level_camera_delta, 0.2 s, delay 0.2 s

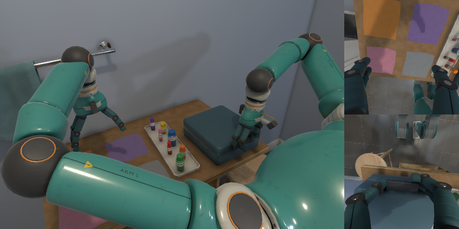R 233 509 599, -2 100 2, -78 -1 -63, 56, tips 0 -39 145, 12 27 145, -12 42 147. L -242 406 535, 0 100 0, 83 0 56, 126, tips 0 75 145, 12 -74 147, -12 -74 147. Camera 593, -3 54 84, 100 5 0

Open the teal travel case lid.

R499490502500500500486t500507499i500502500m500485498 L500500500
